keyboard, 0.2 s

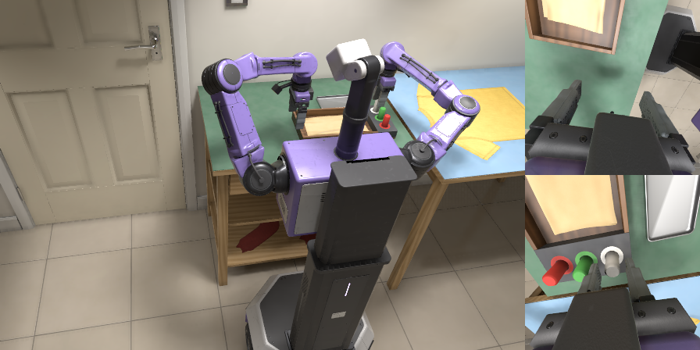R 524 997 1489, 0 100 0, -18 0 98, 41. L 176 946 1283, 0 100 0, 18 0 -98, 94. Base. Camera 1087, 4 69 72, 100 -6 0

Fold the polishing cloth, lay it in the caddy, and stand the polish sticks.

R> d5 r30 s14 z22
